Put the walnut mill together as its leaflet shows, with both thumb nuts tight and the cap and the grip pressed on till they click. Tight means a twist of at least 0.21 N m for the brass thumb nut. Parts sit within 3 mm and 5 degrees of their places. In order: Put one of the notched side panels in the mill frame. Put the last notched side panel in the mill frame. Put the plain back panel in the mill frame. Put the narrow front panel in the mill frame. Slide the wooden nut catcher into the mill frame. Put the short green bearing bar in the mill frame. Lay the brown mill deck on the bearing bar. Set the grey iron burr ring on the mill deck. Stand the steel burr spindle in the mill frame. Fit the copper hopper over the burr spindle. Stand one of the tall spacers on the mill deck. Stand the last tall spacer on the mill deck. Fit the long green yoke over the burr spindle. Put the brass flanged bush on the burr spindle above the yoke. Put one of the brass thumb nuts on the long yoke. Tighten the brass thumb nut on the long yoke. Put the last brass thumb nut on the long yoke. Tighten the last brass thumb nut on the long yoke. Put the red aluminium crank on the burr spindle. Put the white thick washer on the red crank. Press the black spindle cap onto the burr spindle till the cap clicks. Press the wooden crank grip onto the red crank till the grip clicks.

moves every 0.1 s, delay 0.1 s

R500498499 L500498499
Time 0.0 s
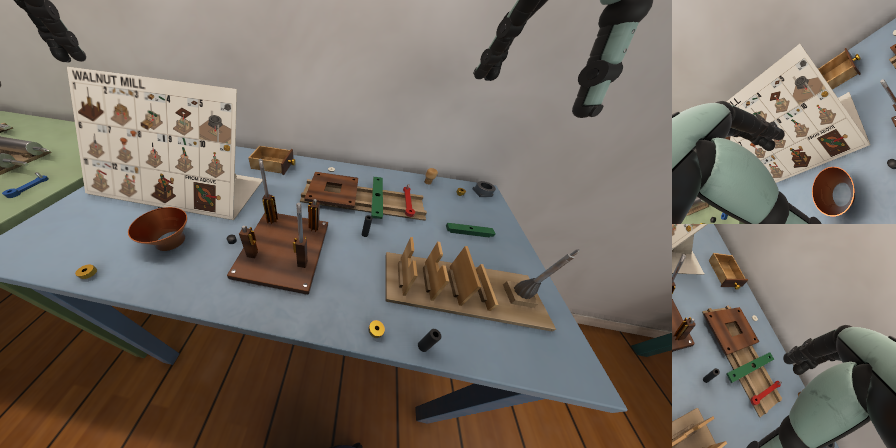C545 R541507302500600499479501598081t513490603i518589604m503590605e608505275 L440511306500600500522500402081t513510603i518411604m503410605e393504243 E487528

R500495498 L500495498e501495498
R501488496501500500500e502487493 L501487496501500500500e502484492
R501479494e504477487 L501478494e503474488
R501473494e502472487 L501472494e505470489
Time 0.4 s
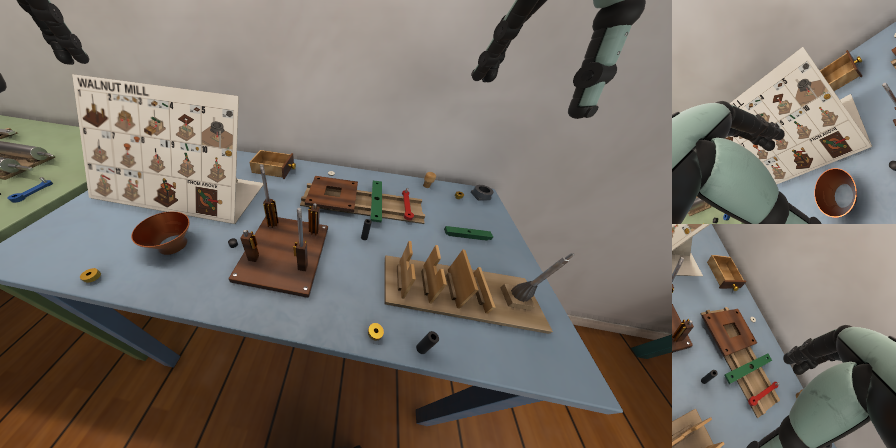C544 R541508303500600500478500598081t513490603i518589604m503590605e608506274 L439511307500600500522500402081t513510603i518411604m503410605e393504242 E487528

R500470497e500472490 L500470497e507471492
R500476500e500476493 L500477500e505475494
R499481502e501478494 L499482502e503478495
R499481502e501478493 L499482502e503478495
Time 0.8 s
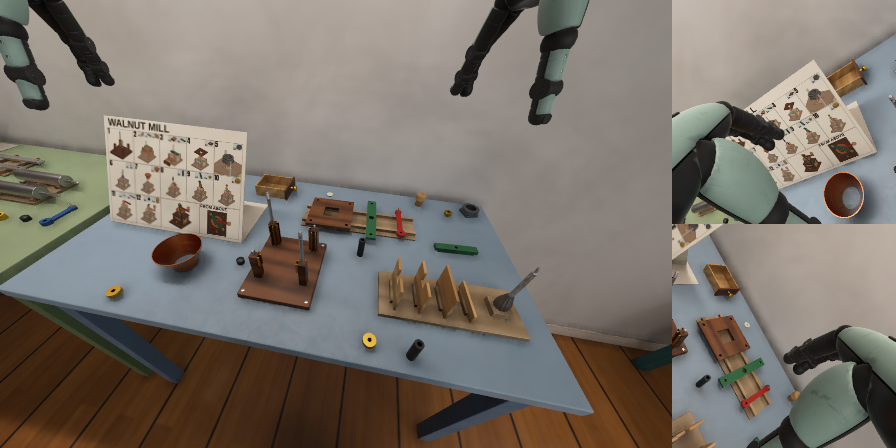C541 R539509310500600500478500598081t513490603i518589604m503590605e606506278 L438513314500600500522500402081t513510603i518411604m503410605e394503245 E487528

R500482500e501479494 L500482500e503479496
R500485500e502480495 L500484499e502480497
R499489501500500500500e502483496 L499490501500500500500e501484497
R499496502 L499498502
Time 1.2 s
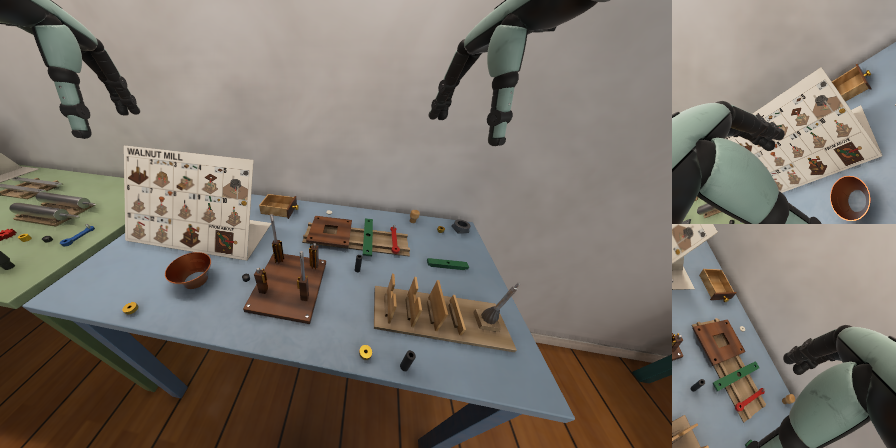C538 R537514317500600500478500598081t513490603i518589604m503590605e606508281 L436518320500600500522500402081t513510603i518411604m503410605e394506248 E487528

hold
hold
R500498499
hold
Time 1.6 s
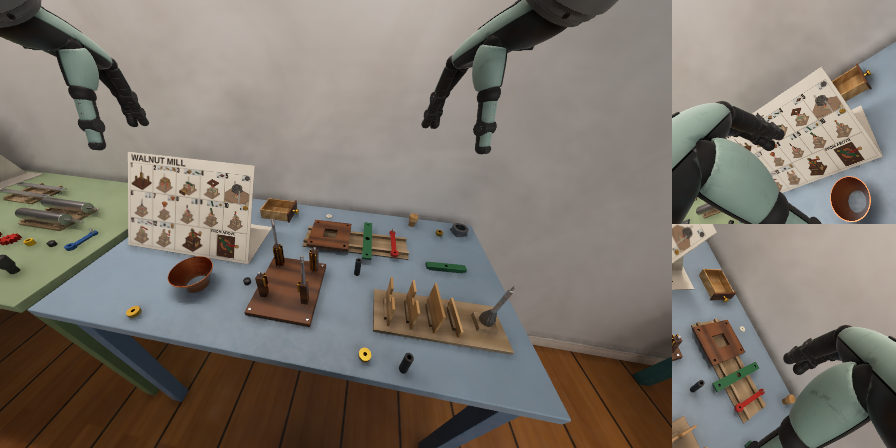C538 R537516319500600499478501598081t513490603i518589604m503590605e606508281 L435520322500600500522500402081t513510603i518411604m503410605e394505249 E487528

L501497496
R499498497500500501500
R497500499499501502500
R495502501498503504500
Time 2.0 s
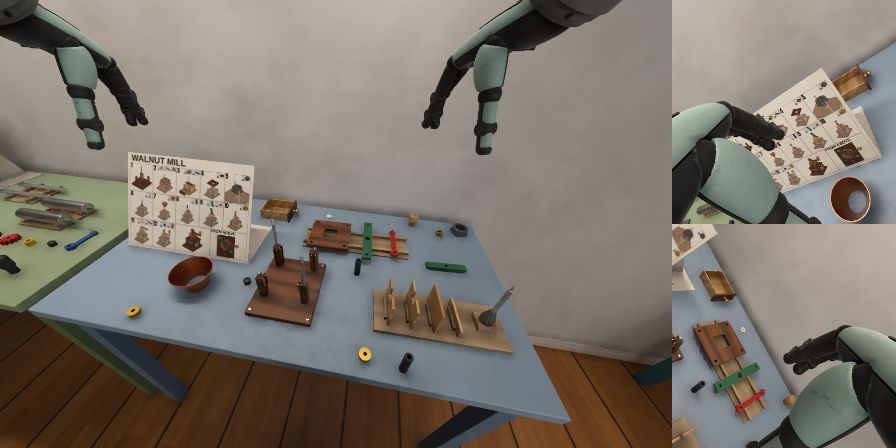C538 R536516318499600499478501598081t513490603i518589604m503590605e606508281 L436519322500600500522500402081t513510603i518411604m503410605e394505249 E487528

R492504501497504507500
R490505501496505509500
R488507500495506511500
R485508500493507514500e500507506
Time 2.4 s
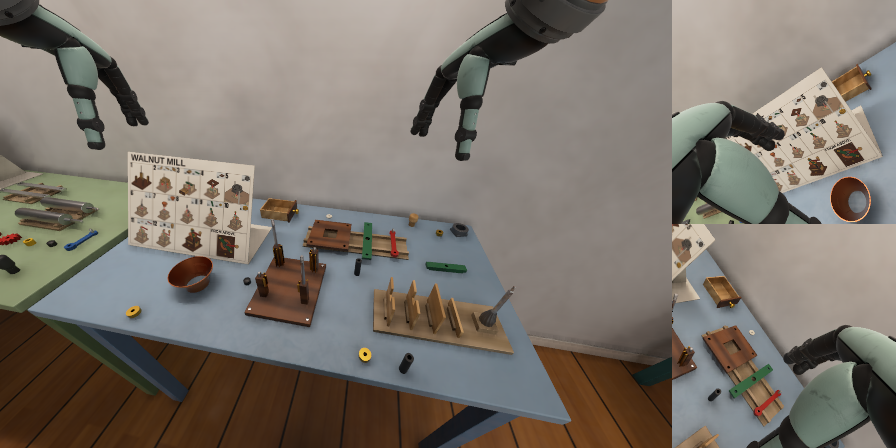C538 R532518319487599494485504599081t513490603i518589604m503590605e605509283 L436520322500600500522500402081t513510603i518411604m503410605e394505249 E487528

R483509500491508516500e500508506
R481510499489510517500e500510508
R479511499487512519500e501513509
R478511498484514522500
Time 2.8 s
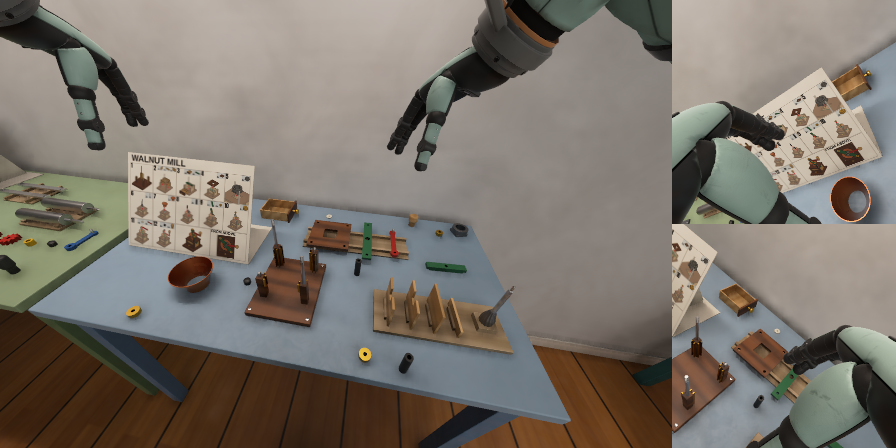C538 R523523319462591483496517598081t513490603i518589604m503590605e605513286 L436520322500600500522500402081t513510603i518411604m503410605e394505249 E487528

R478510497480516523500
R478509496477517524500
R478508496474519525500
R479506496469521526500
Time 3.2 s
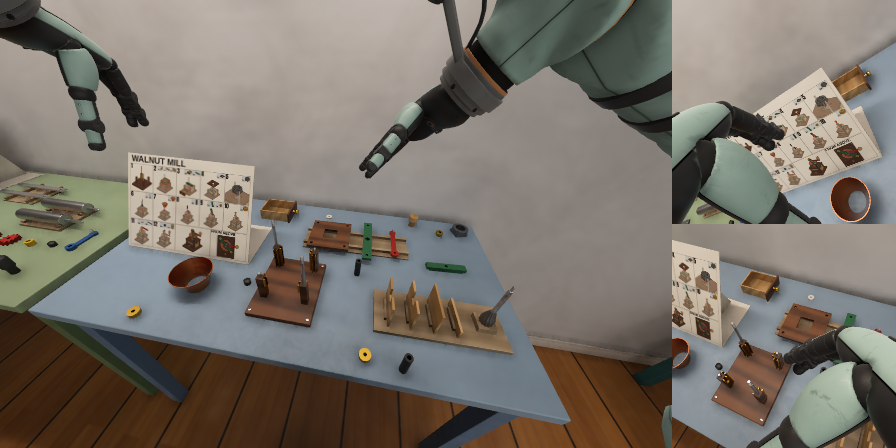C538 R512528318428564472509548587081t513490603i518589604m503590605e606520290 L436520322500600500522500402081t513510603i518411604m503410605e394505249 E487528

R481504496465522526500
R483503497460522526500
R486502498456523526500
R490501500452523524500
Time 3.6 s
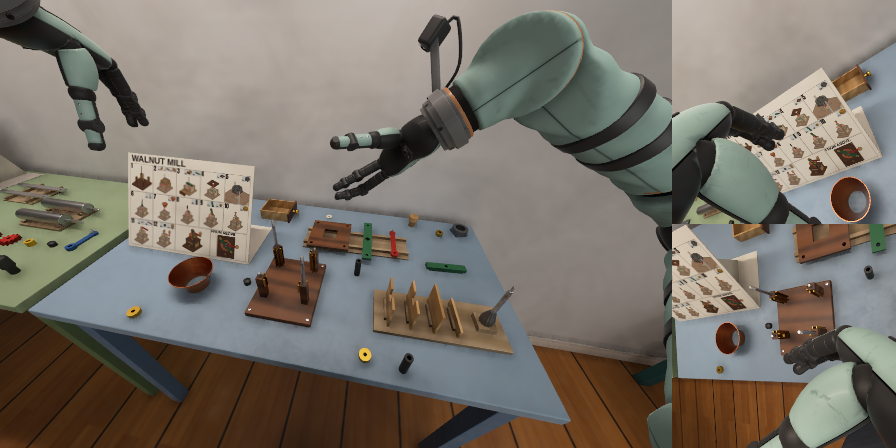C538 R503528317403515479504590543081t513490603i518589604m503590605e607530294 L436520322500600500522500402081t513510603i518411604m503410605e394505249 E487528

R493501502447523523500
R496500503443522523500
R497488502440517527500
R494464500446509534500e500519502
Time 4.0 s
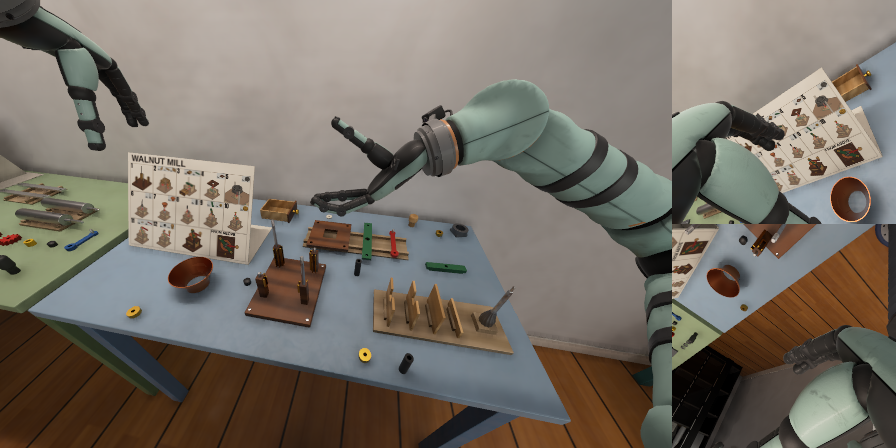C538 R500527320405477519471590466081t513490603i518589604m503590605e610542294 L436520322500600500522500402081t513510603i518411604m503410605e394505249 E487528

R494444504457505538500e497508504
R499439513463506538500e493506507
R505447523462508535500e492506508
R510460532460510532500e491505508
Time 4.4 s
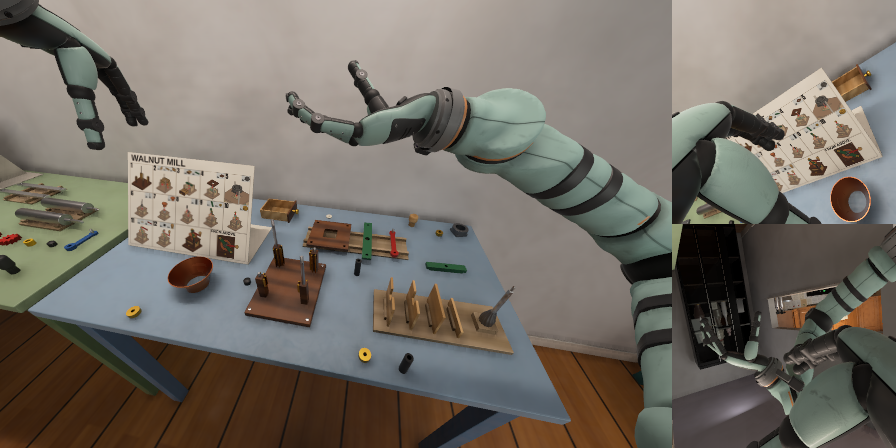C538 R500504326429454553432523430081t513490603i518589604m503590605e610546295 L436520322500600500522500402081t513510603i518411604m503410605e394505249 E487528

R514476539458511527500e492505507
R515491541457512522500e492505507
R513507540456513517500e491506508
R510520536457512512500e490505508
